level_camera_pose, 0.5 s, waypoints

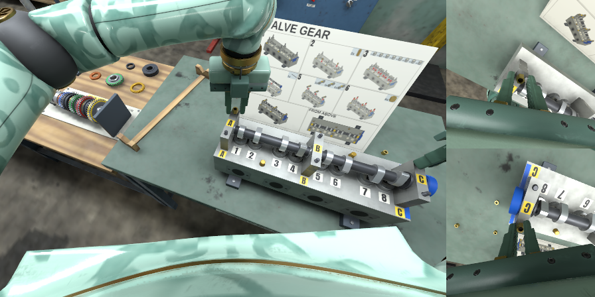R 414 331 154, -1 100 0, -98 -1 -19, 12. L 30 331 296, 0 100 0, 100 0 1, 22. Base. Head -3 61. Camera 518, 0 87 49, 100 0 0
R604583288499600500402499481012 L507583324500600500600500501022 B500500500 E500500

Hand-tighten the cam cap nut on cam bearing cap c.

R603583288499600500402499481027 L507583324501600501588499548022
